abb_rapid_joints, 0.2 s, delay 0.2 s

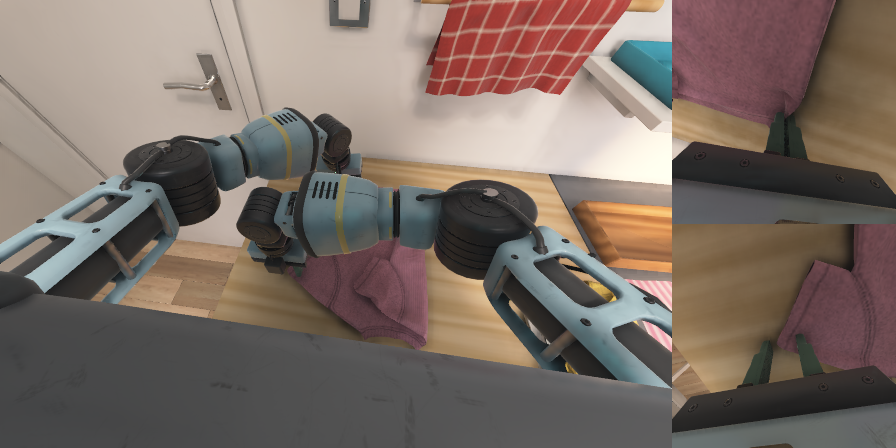R joints 99 -14 -101 74 79 -82 -89, 387 149 14, 0 -4 -100, -1 -100 4, 33. L joints 100 7 -94 49 82 -62 43, 664 50 18, 21 -17 -96, 1 99 -17, 3. Torso joints 434. Base. Head 8 55. Camera 170 10 534, 57 8 -82, 14 -99 0
T_ROB_R: MoveAbsJ [99.3,-14.1,-101.1,73.8,78.6,-81.5,-89.1], vmax, fine, tool0;
T_ROB_R: g_MoveTo 33.5;
T_ROB_L: MoveAbsJ [100.1,7.3,-93.7,48.5,82.2,-61.5,43.1], vmax, fine, tool0;
T_ROB_L: g_MoveTo 2.8;
Set_torso [434.2];
Set_base [0.0,0.0,0.0];
Set_head [8.0,54.9];

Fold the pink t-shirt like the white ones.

T_ROB_R: MoveAbsJ [99.3,-13.8,-101.1,74.1,78.5,-81.5,-89.1], vmax, fine, tool0;
T_ROB_R: g_MoveTo 27.1;
T_ROB_L: MoveAbsJ [100.1,7.3,-93.7,48.4,82.2,-61.5,43.0], vmax, fine, tool0;
T_ROB_L: g_MoveTo 5.5;
Set_base [0.0,-0.2,0.0];
